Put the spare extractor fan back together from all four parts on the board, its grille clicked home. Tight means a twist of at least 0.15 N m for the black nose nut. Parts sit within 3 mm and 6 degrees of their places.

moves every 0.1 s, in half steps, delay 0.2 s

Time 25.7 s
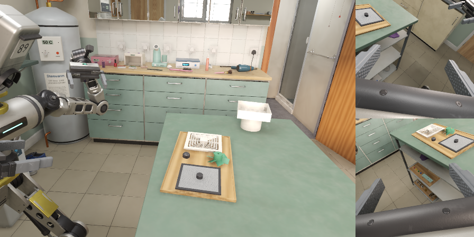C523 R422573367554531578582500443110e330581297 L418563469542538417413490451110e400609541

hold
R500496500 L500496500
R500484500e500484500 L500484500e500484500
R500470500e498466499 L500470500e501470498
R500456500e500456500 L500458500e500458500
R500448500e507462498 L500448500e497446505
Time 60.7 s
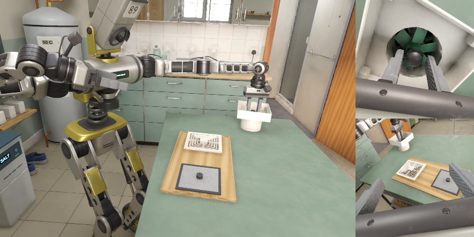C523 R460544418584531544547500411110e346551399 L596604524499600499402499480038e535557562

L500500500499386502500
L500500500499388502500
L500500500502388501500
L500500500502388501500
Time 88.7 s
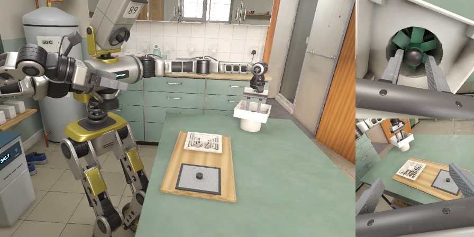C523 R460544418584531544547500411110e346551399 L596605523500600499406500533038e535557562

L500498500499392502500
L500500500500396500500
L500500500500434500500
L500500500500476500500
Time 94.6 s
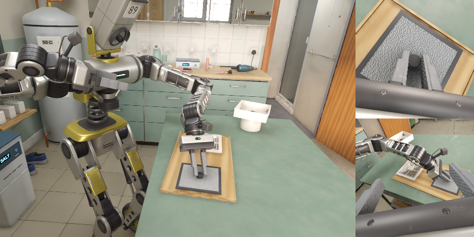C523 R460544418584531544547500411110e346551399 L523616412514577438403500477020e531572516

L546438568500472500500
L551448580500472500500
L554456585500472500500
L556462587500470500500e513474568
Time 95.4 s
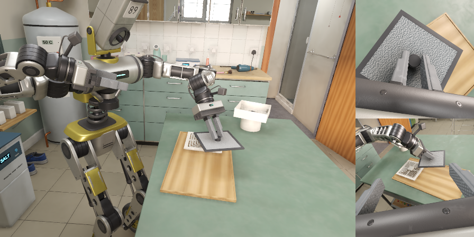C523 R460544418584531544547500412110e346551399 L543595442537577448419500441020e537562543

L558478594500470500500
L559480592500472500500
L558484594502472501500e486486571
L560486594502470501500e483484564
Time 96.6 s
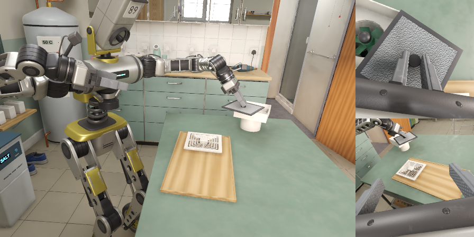C523 R460544418584531544547500411110e346551399 L580586504561577482473500404020e526557583

L538512566501480498500
L528510544500486500500
L513506520500492500500
L505502505
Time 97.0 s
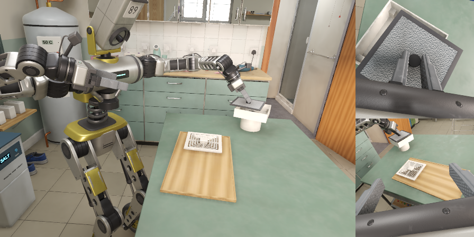C523 R460544418584531544547500411110e346551399 L590588520563577493489500401020e523557588

L499500502
hold
L502500501
L518504501
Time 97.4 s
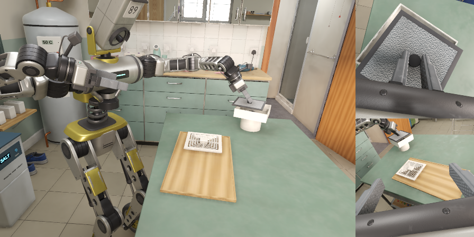C523 R460544418584531544547500411110e346551399 L591588522563577495492500400020e522557588

L534510505
L530520504500502500500
L516526502
L506526502500500500500
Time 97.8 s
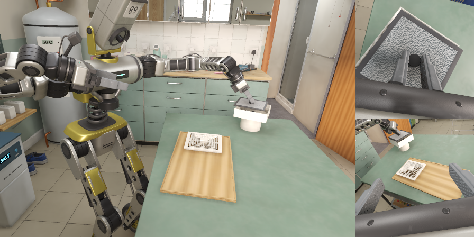C523 R460544418584531544547500411110e346551399 L596590523563577495492500400020e523558587

L501524502
L500522500
L500518500
L500510500
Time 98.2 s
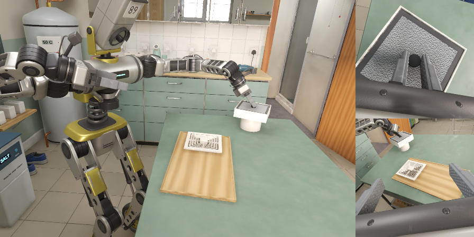C523 R460544418584531544547500411110e346551399 L597596523563577494491500400020e523559587

hold
R500500500 L499504498
L500504500
L500504500499500502518
L500504500
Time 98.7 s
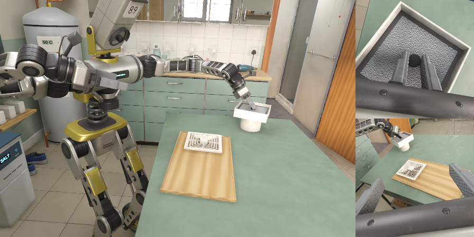C523 R460544418584531544547500411110e346551399 L597597523564577494491500400020e523559587

hold
hold
hold
hold
L500484500
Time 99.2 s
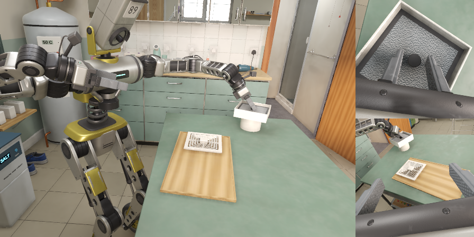C523 R460544418584531544547500411110e346551399 L597597523563578494491500400038e523559587

L495464497
L474450483502502501500
L451450466501502502500e508486492
L432462451501502504500e512488485
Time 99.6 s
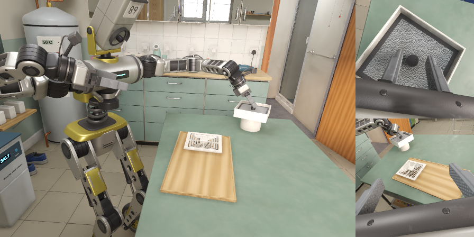C523 R460544418584531544547500411110e346551399 L595591521563578494491500400038e524558586

L419478446501502504518e515492481
L416494443
L416502441499502502500
L414508440501502504500
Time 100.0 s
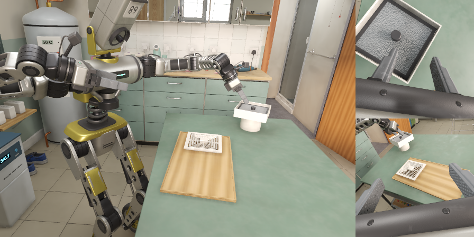C523 R460544418584531544547500412110e346551399 L578585510561579494489500401056e527557582

L414512440501502504500
L416516441501502504500
L418522441501502504500
L418526441501502504500e525504430
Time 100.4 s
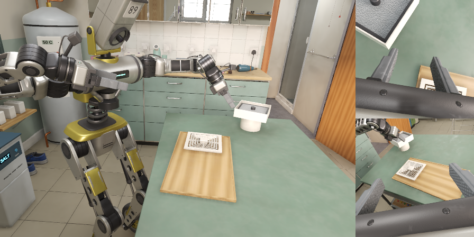C523 R460544418584531544547500411110e346551399 L560588497559580493488500401056e532558572

L419530439501504504500
L421534440499504504500e517502420
L424542443501502504500e515488419
L435548448501502504500e508488422
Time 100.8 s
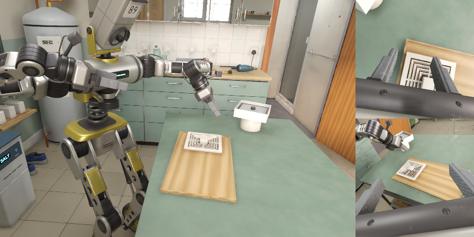C523 R460544418584531544547500411110e346550399 L542594485557582492486500401056e537559556

L448552455e505496435
L469550469499502504500e500498454
L486542482e501502482
L498524493
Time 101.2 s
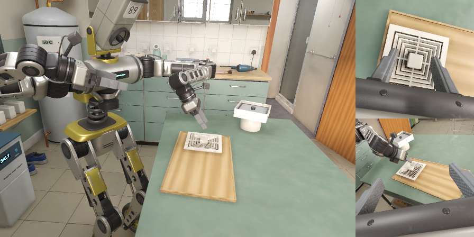C523 R460544418584531544547500411110e346551399 L531605475555583492485501401056e538557542

hold
L500502500
hold
L500502500
